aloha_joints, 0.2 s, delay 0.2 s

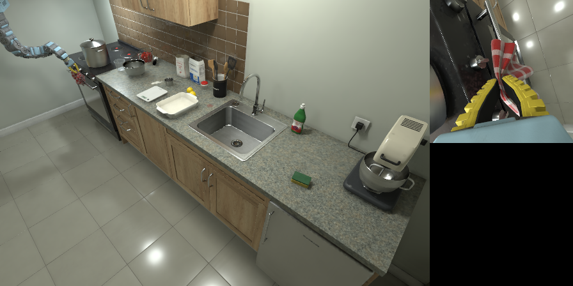R joints -65 4 -29 32 -55 -33 20, 279 490 876, 14 39 -91, 27 -90 -35, 3. Torso joints 365. Base. Camera 3049 853 1982, -69 29 -66, 40 92 -1
[-1.132, 0.069, -0.514, 0.556, -0.966, -0.575, 0.350, 0.04, 0.365, 0.000, 0.000, 0.000]

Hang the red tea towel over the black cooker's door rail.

[-1.113, 0.065, -0.500, 0.528, -0.902, -0.550, 0.463, 0.04, 0.366, 0.000, 0.000, 0.000]
